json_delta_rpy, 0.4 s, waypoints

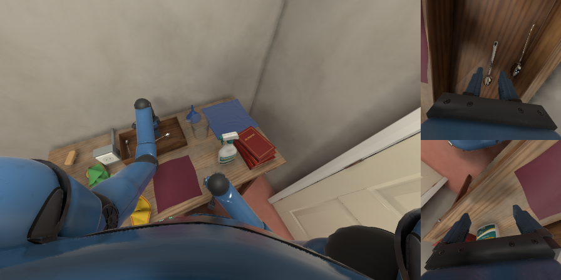R 316 0 89, 31 0 -95, 0 100 0, 94. L 590 407 77, 0 0 -100, 80 60 0, 36. Base. Camera 101 9 790, 55 7 -83, 12 -99 0

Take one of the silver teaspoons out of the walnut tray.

{"right": {"position": {"x": -0.2, "y": -0.2, "z": -0.7}}, "left": {"position": {"x": 1.1, "y": -1.1, "z": -18.5}, "rotation": {"roll": -0.2, "pitch": -0.2, "yaw": -0.2}, "grip": 0.32}, "base": {"forward": -0.1, "left": -0.1, "turn_left": 0.0}}
